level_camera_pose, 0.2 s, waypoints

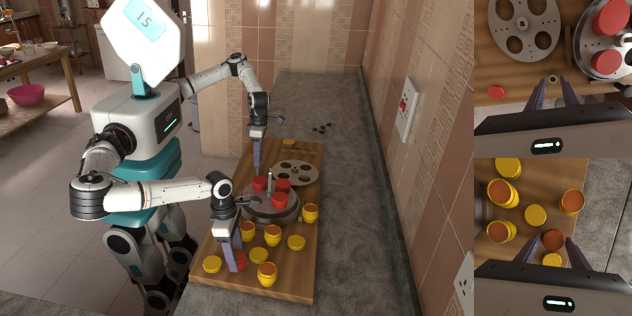R -10 766 711, 17 99 -4, -22 0 -97, 66. L 76 720 1177, 0 100 1, -22 1 -97, 37. Base. Camera 832, -1 51 86, 100 1 0
R497692428517599496478500403066 L519680544500600501478501403037 B500500500

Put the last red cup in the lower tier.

R497692428517599496478500403026
